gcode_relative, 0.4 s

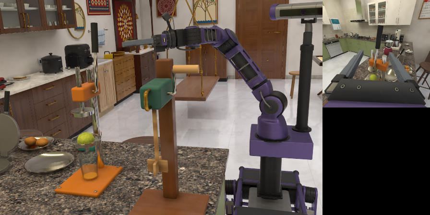R 461 -518 493, 49 -87 -4, -87 -48 -10, 78. Camera 1541 -68 576, -92 -29 -27, -28 96 -5

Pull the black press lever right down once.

M2
